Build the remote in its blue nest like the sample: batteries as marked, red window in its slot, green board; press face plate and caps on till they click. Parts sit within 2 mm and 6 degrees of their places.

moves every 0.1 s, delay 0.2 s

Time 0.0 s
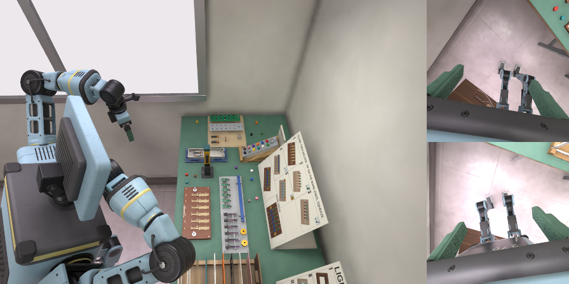C550 R424722361500600500553500415110e475681307 L405716449500600500553500415110e331664464

hold
R500498500e501502502 L500498500
R500494500e504506508 L500494500e498491496
R499489500e505506511 L500488500e498483494
R499483500e504501511 L500483500e497479494
R500478500e502496510 L499478499e497476494
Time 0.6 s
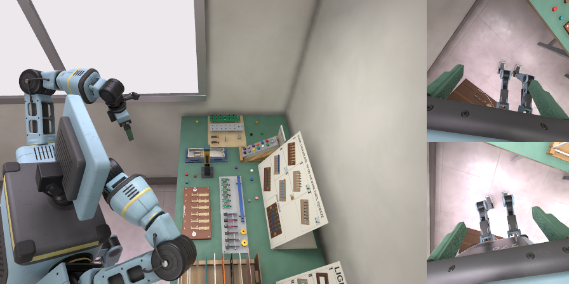C550 R424719361500600500553500415110e477683310 L405713449500600500553500415110e330661462

R500474499500500499500e500492509 L499474499501500499500e497474493
R500474499e499489507 L500473500e498474493
R499477500e499488505 L500476500e499476494
R500479500e498487503 L500479500e499477495
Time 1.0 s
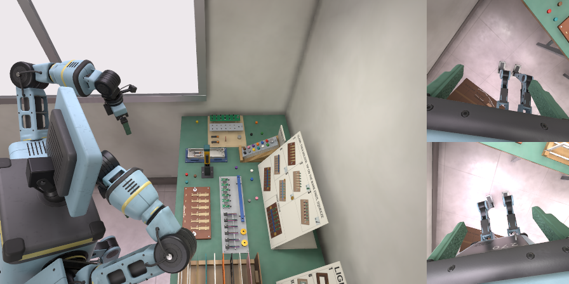C550 R424707361501600500553500415110e477679314 L405700449501600501553500415110e329650459

R500481500500500500500e498487502 L500480500e499478496
R499480500e498486502 L500479500e499478496
R499480500e497485501 L499480500e498477496
R500479500e497484500 L499479500e498476495
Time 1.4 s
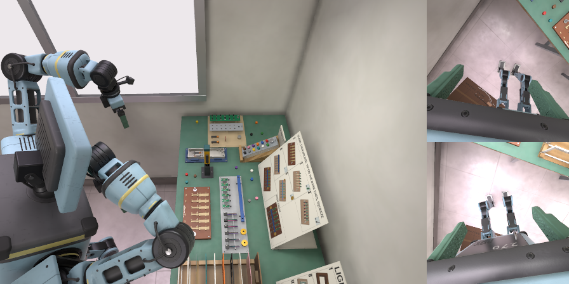C550 R423699361501600500553500415110e476674315 L405692449501600501553500415110e329640457

R500480500e497485499 L500480500e498476495
R500479500501500499500e496484499 L500479499500500499500e498476495
R500479500e495483498 L500479499e497476495
R499479500e495483497 L499478500e498475494
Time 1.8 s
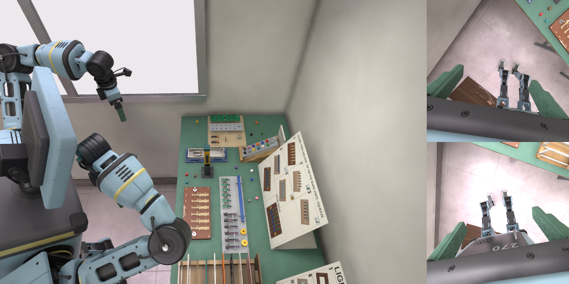C550 R423688361502600501553500415110e474667315 L405682448502600501553500415110e328629455

R499480499e494484497 L499479500e499475494
R500480499e493484496 L500479500e499475494
R500480500e492484495 L500481500e500475493
R500480500e490484494 L500481500e500476492
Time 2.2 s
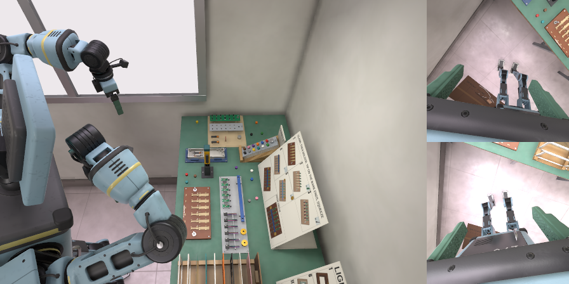C550 R423680361502600501553500415110e472659313 L404674448502600501553500415110e327618452

R501484501e490487493 L501484500e501478492
R502489501499500501500e489489490 L502490501500500501500e503481492
R502495501e492495492 L503497502e505489495
R503500501499500501500e497500496 L503502502499500501500
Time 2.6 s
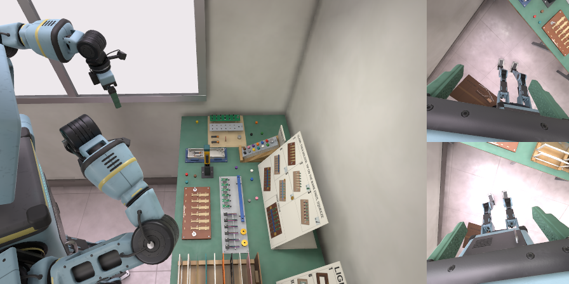C550 R423673361502600501553500415110e467653310 L405667448501600501553500415110e328609449

R502503501
L500499500
hold
hold
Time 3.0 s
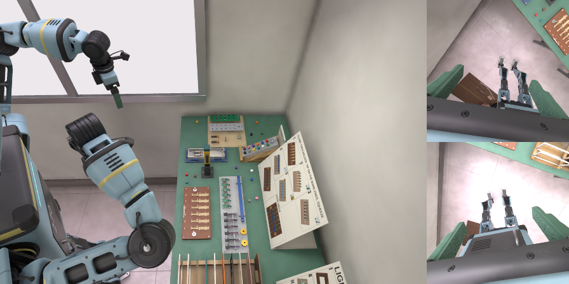C550 R424674362500600499553499415110e466654309 L406668449500600499553500415110e330608449

hold
Re499486491
Re498473483
Re496468481
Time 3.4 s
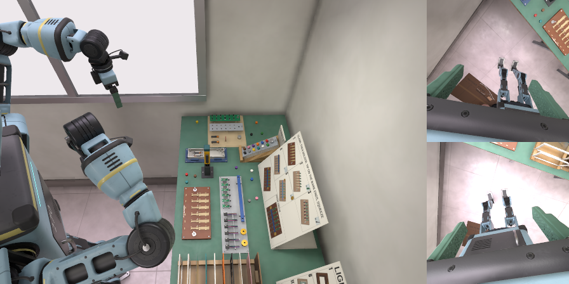C550 R424673362501600499553499415110e466651308 L406668449500600500553500415110e329608449

Re494470483
Re492471483
Re490471484
Re489471485
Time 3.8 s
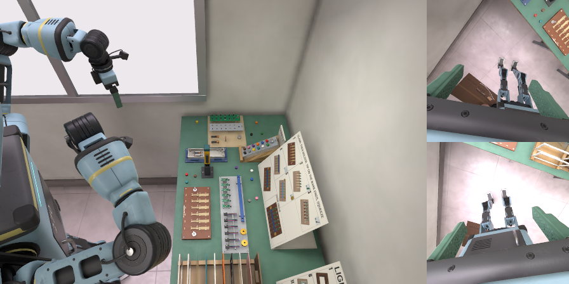C550 R424673361501600499553499415110e464638300 L405667449500600500553500415110e329608448

Re488472487
Re490479490
R500499500
hold
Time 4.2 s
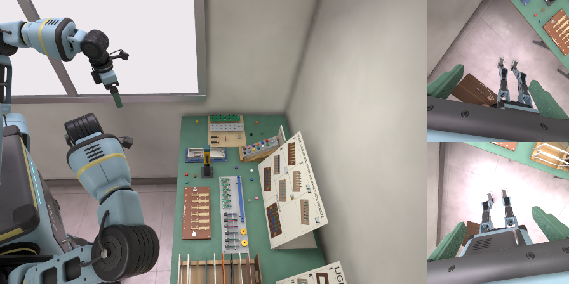C550 R424673361500600500553500415110e459627295 L405667449500600500553500415110e329608449

hold
hold
R500499500
B501500502
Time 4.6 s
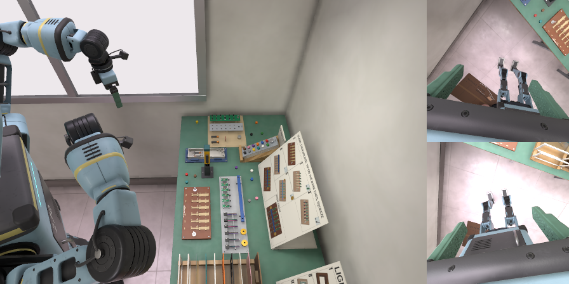C550 R424673361500600500553500415110e459627295 L406667449500600500553500415110e329608449

B504499508
B508499518
B513498527
B518497536
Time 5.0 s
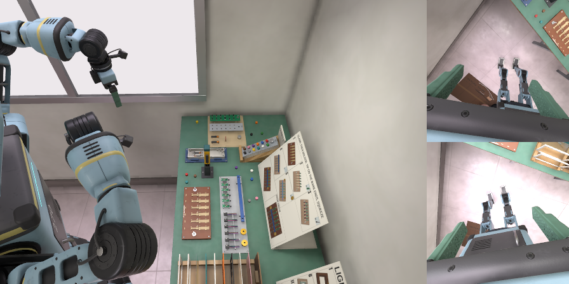C550 R424673364500600500555500417110e462627298 L404667451500600500555500417110e328608448

B522497544
B526497552
B529497559
B531497565
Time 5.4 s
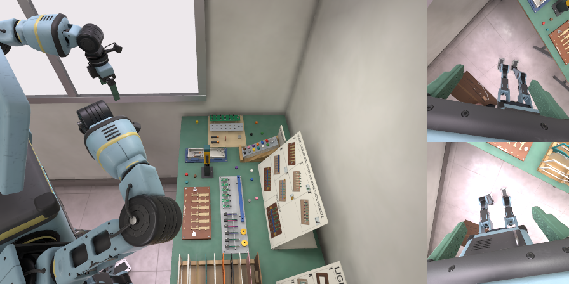C550 R430673379500600500567500426110e474627317 L396667462500600500567500426110e322608448

B533496570
B536496574
B538496577
B539496580
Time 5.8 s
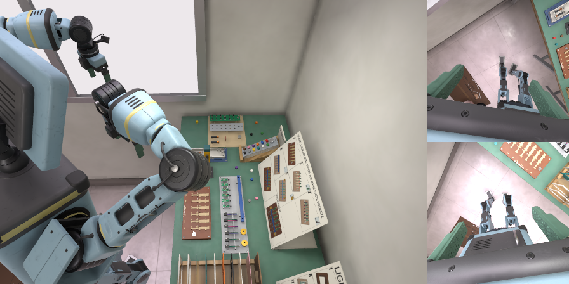C550 R432673399500600500580500440110e489627349 L384667474500600500580500440110e312608446

B540496581
B539497580
L499500500 B539497580
B537496577
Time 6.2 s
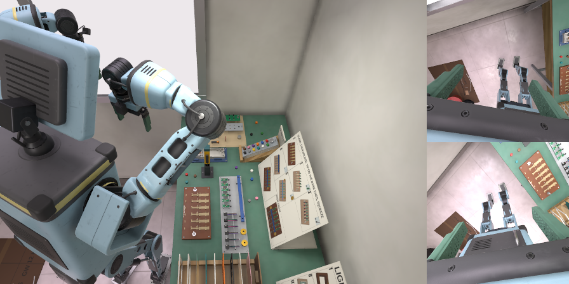C550 R429673428500600500593500464110e497627391 L362667487500600500593500464110e302608442

B536496574
B534497569
B531497564
B528497558
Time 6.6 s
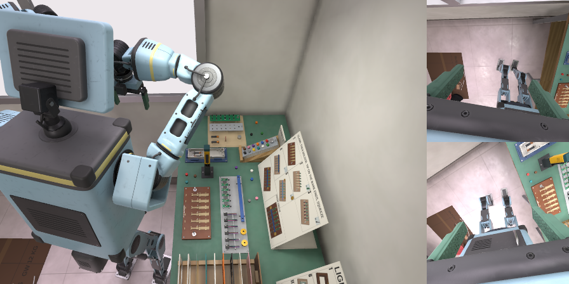C550 R422673448500600500598500483110e495627430 L345667493500600500598500483110e294608436

B524497550
B520497543
B517497535
B513498526
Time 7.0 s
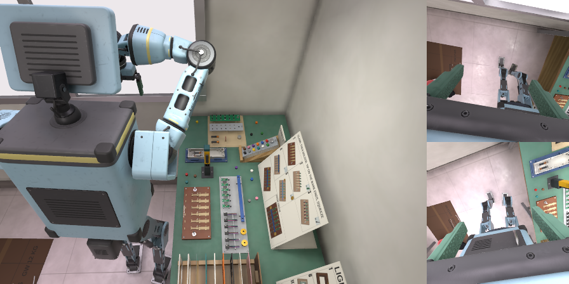C550 R414673463501600500600499498110e489627456 L330668495500600500600500498110e289608430

B508499517
B503500508
hold
hold
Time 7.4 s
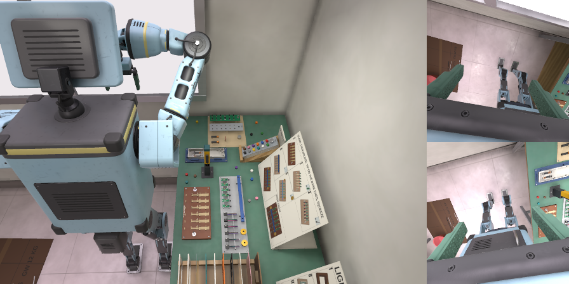C550 R410673468500600500600500504110e485627465 L325668495500600500600500504110e288608428

hold
hold
hold
hold
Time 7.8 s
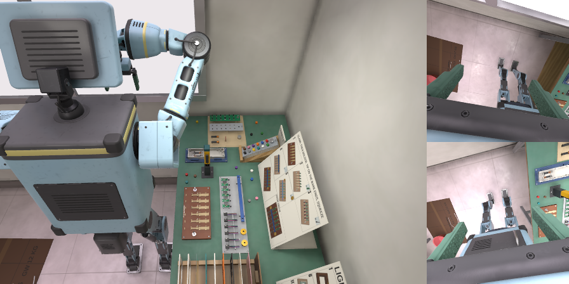C550 R410673467500600500600500504110e485627465 L325667495500600500600500504110e288608428

hold
R511511502500500500460
R522523505500500500460
R531531507500500500460
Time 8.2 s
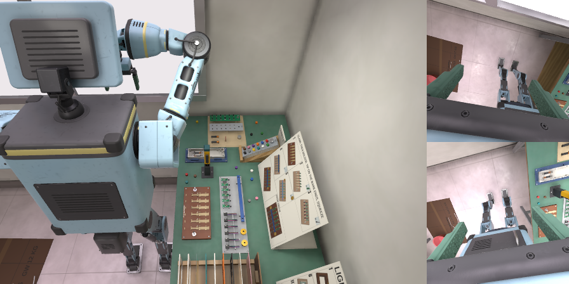C550 R412675468501600500600499504100e487628465 L325667494500600500600500504110e288608428

R535534508500500500470
R536536508e535523490
R536536508
R536536508
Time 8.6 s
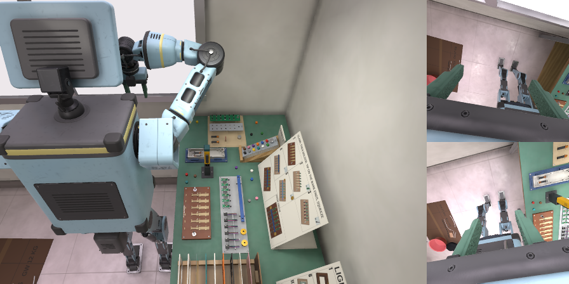C550 R426690471500600500600500504056e501638463 L325667495500600500600500504110e288608428

R537537508
R537537508
R537536508
R536536508
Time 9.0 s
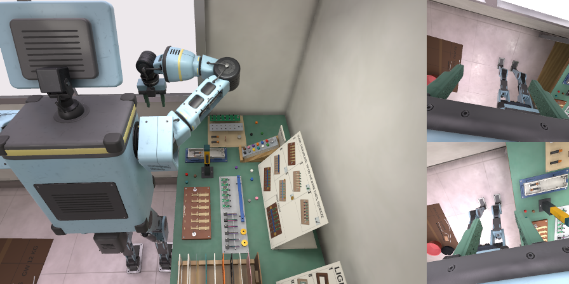C550 R444708475500600499600500504056e516651456 L325667495500600500600500504110e288608428

R536536508e524520476
R537537508e521518475
R537537508e520518475
R537537508
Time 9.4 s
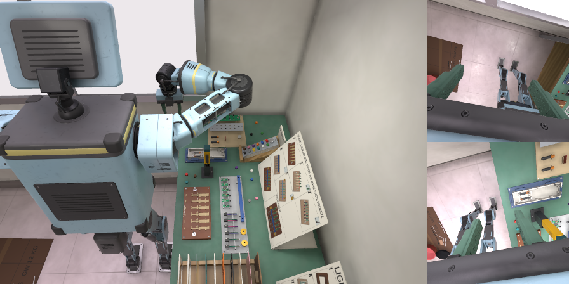C550 R460724478500600499600500504056e526660446 L325667494500600500600500504110e288608428

R537537508
R536536508
R536536507
R537537507
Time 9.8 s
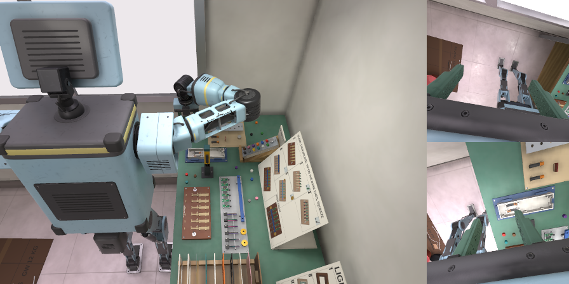C550 R475740482500600499600500504056e533668437 L325667494500600500600500504110e288608428

R537536508
R536537508
R535536508
R532533507e501504498
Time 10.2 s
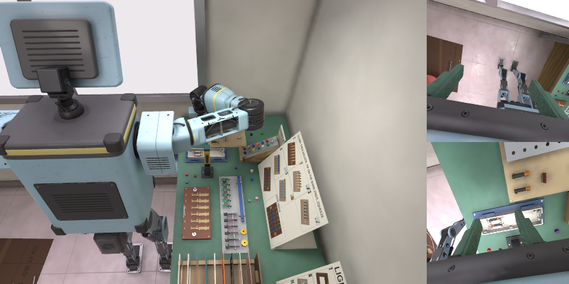C550 R489754485500600499600500504056e535672431 L325667494500600500600500504110e288608428

R527529505501501500500
R518522504
R510515502
R504507502
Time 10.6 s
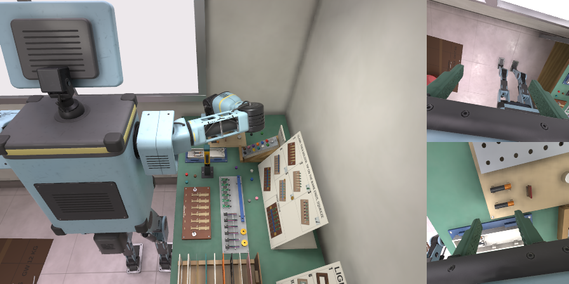C550 R501767487500600500600500503056e535675431 L325667495500600500600500504110e288608428

R501502501
hold
hold
hold
R501512498
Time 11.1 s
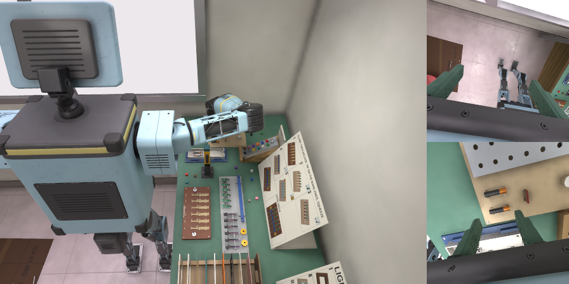C550 R502769488500600500600500503056e535675431 L325667495500600500600500504110e288608428

R502524496
R502525495
R502519498
R500513499
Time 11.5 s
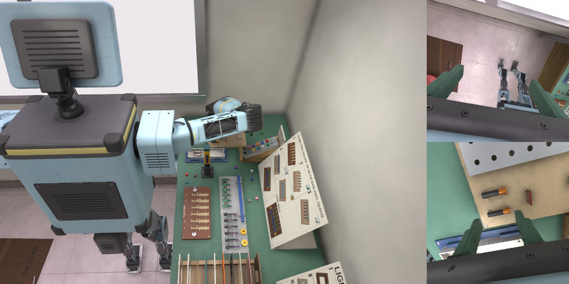C550 R503777487500600500600500503056e534678433 L325667495500600500600500504110e288608428

R500509499
R500504500
hold
hold
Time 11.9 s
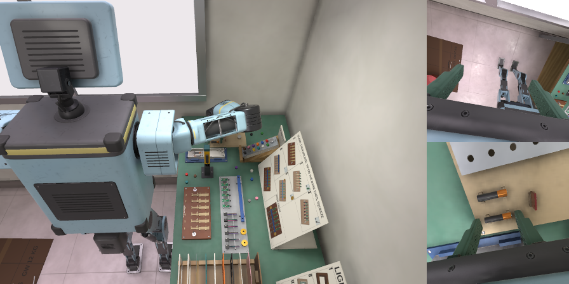C550 R503781486500600500600500503056e533679434 L325667495500600500600500504110e288608428

R500500500500500500497
R500500500500500500497
R500500500500500500497
hold
R500500500500500500497
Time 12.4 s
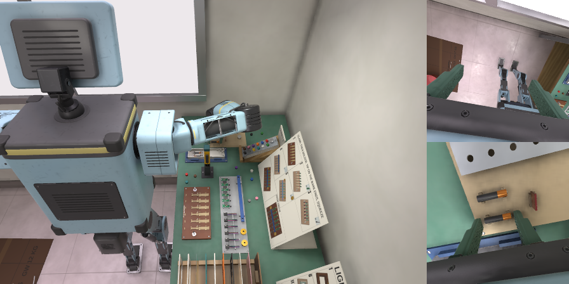C550 R503781486500600500600500503050e533679434 L325667495500600500600500504110e288608428

hold
R500500500500500500497
hold
R500500500500500500497
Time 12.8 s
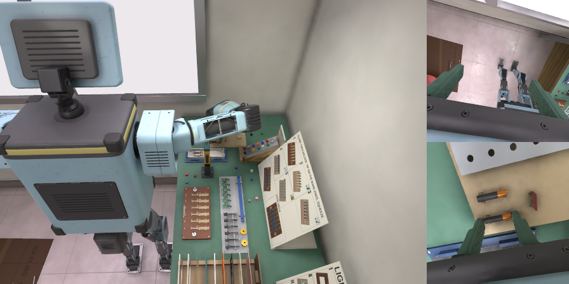C550 R503781486500600500600500503044e533679434 L325667495500600500600500504110e288608428

hold
R500498500500500500497
R500492500500500500497
R499484499500500500497
R491476492500500499497
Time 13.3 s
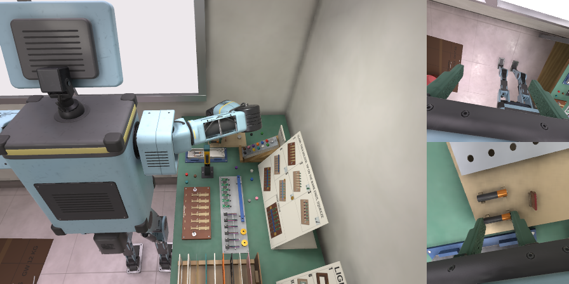C550 R503779486500600500600500503044e534679434 L325667495500600500600500504110e288608428

R481472485500500498497
R470480476500500497497
R462491469500500496497e499498502
R461501468500500497497e496501509
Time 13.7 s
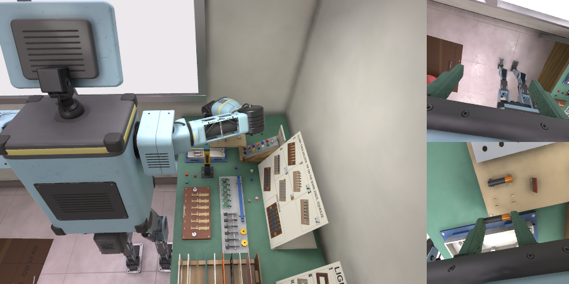C550 R495769480503600500600497503044e536676429 L325667494500600500600500504110e288608428

R466505474500500498497
R477510481499500498497
R487510489499500499497
R494506495500500500497
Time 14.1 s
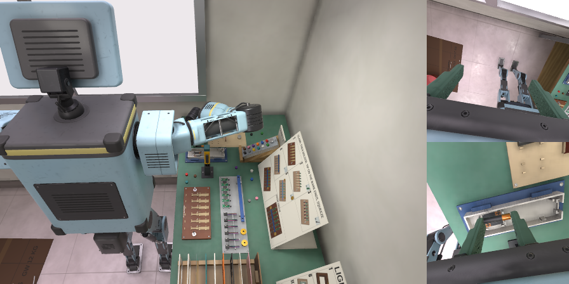C550 R481771468507600500600493503044e534678434 L325667495500600500600500504110e288608428

R498502499500500501497
R500500500500500501497
R501500500500500500497
R500500500500500500497
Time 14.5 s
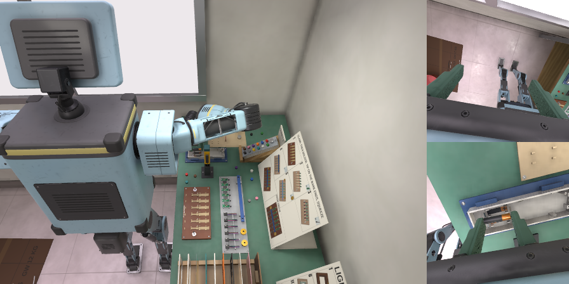C550 R480773467507600500600493503044e533679435 L325667494500600500600500504110e288608428

hold
R500501500500500500497
R501505501500499500497
R502508501500499500497
R502509500500499500497
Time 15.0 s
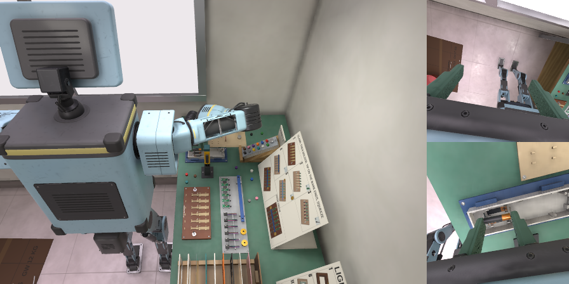C550 R480774467507600500600493503044e533679435 L325667494500600500600500504110e288608428

R500509500500500500497
R499507500500500500497
R498504500
R499503500500500504500
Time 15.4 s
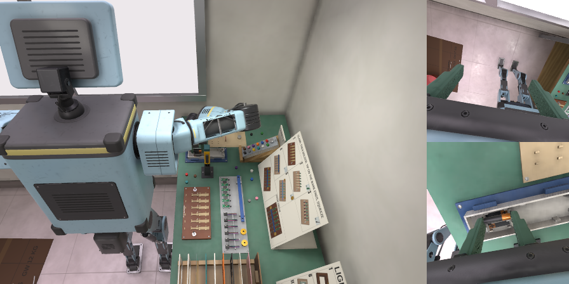C550 R480777467507600500600493504044e532680436 L325667495500600500600500504110e288608428

R501502500500500507500
R501501500500500505497
R500500500
hold
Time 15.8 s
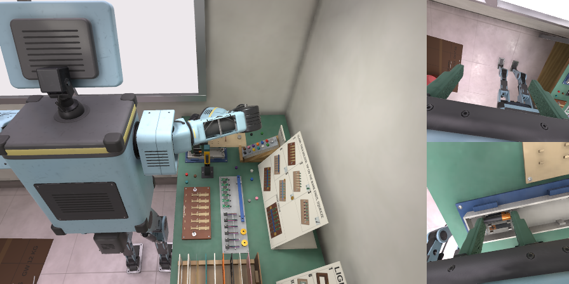C550 R480778467500600500600500504044e533680434 L325667494500600500600500504110e288608428

hold
R500500500500500500510
R500500500500500500504
R500495500
R500485500
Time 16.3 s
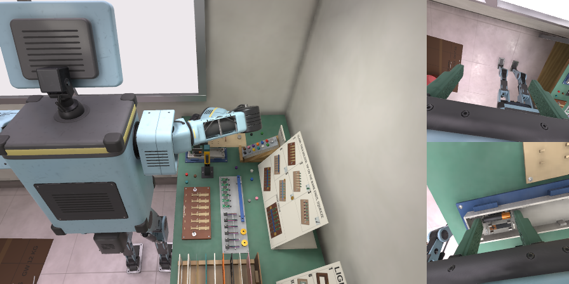C550 R480778467500600500600500504048e533680434 L325667495500600500600500504110e288608428

R505479506
R513480516
R522486526
R526493533500501500500
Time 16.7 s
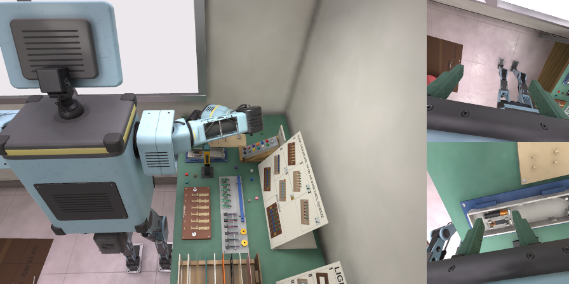C550 R484770472500600500600500504048e535677431 L325667494500600500600500504110e288608428

R528497536
R529499536
R527501533e495497512
R523503529
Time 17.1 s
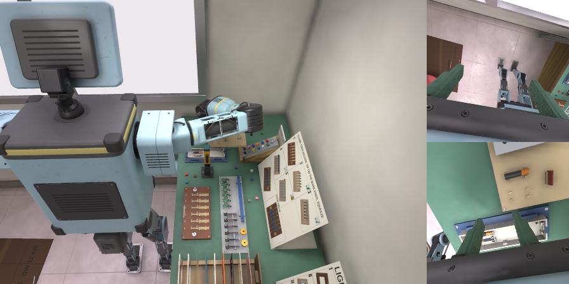C550 R494769486500600500600500503048e534676433 L325667495500600500600500504110e288608428

R518504522
R511506514
R505505507
R502502502
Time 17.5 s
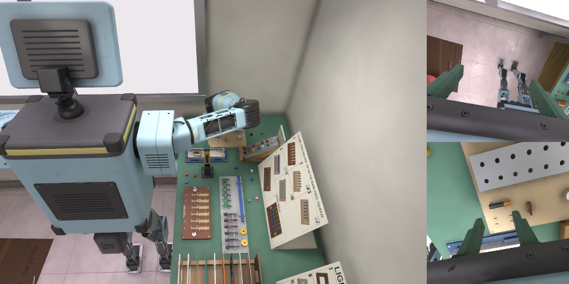C550 R502771495500600500600500503048e532676438 L325667495500600500600500504110e288608428

hold
hold
R500508500500500500508
R500517500
R500520499
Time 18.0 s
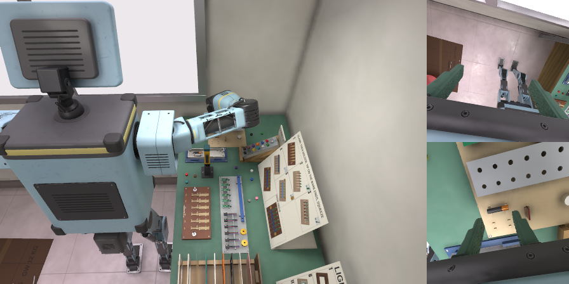C550 R503771496500600500600500503048e531677438 L325667494500600500600500504110e288608428

R500518500
R500513500
R500508500
hold
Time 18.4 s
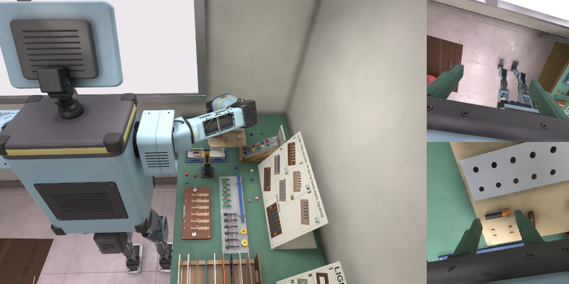C550 R503780496500600500600500503056e530680441 L325667495500600500600500504110e288608428

R500501500
hold
hold
R500500500500500500497
R500500500500500500497
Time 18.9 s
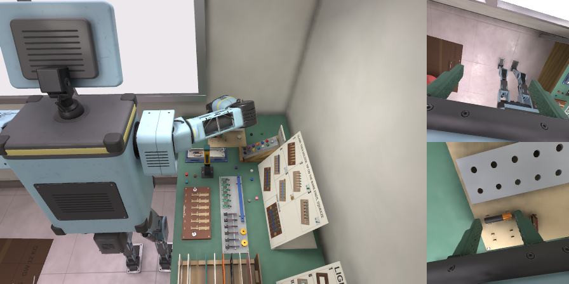C550 R503781496500600500600500503056e529680441 L325667495500600500600500504110e288608428

R500500500500500500497
hold
R500500500500500500497
hold
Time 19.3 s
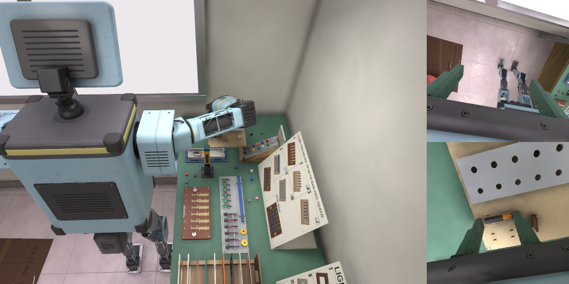C550 R503781496500600500600500503050e529680441 L325667495500600500600500504110e288608428

R500500500500500500497
hold
R500500500500500500497
hold
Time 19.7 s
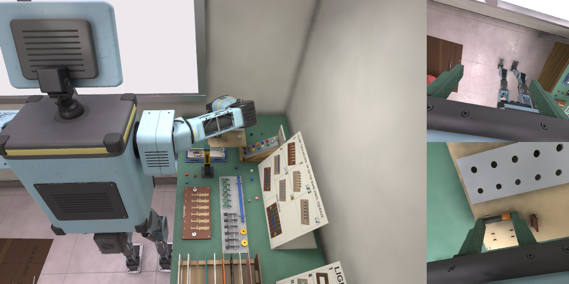C550 R503781496500600500600500503044e529680441 L325667495500600500600500504110e288608428

R500496500500500500497
R500489500500500500497
R500483499500505500497
R498482497500515500497
R496484495500523501497
R495488493500529501497e504493493
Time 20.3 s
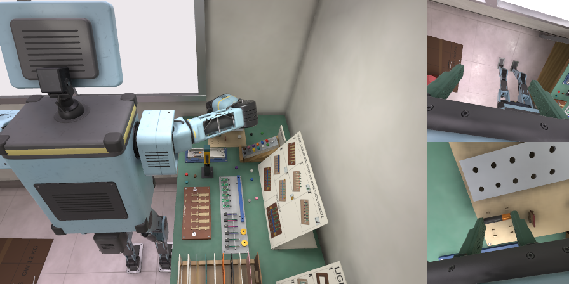C550 R502776496500600500600500497044e531678438 L325667495500600500600500504110e288608428

R494491491500532501497
R493493490499533501497
R492495488499533501497
R491496489499533501497
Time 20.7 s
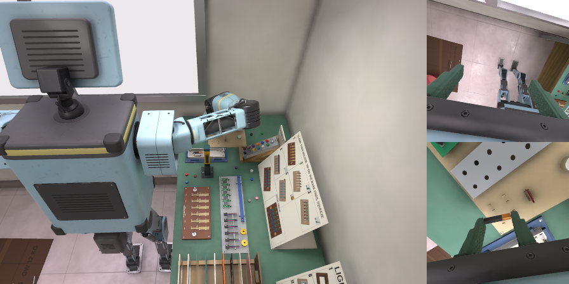C550 R500770492499600500586501449044e533676435 L325667495500600500600500504110e288608428

R492497488499533501497
R492499488499532501497
R492500488500533501497
R491499488500533501497
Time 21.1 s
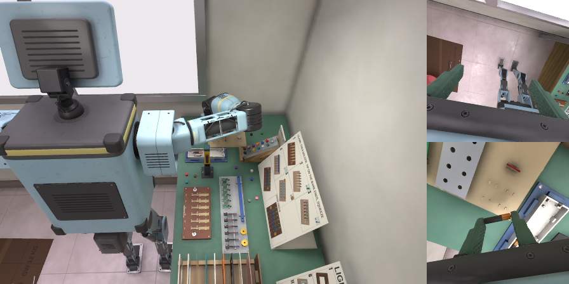C550 R497769487498600499556501417044e534676432 L325667495500600500600500504110e288608428

R491499488499532501500e502498496
R491500488499533501497e502498496
R492500489499533501497e502500495
R492500488499533501500e502500495
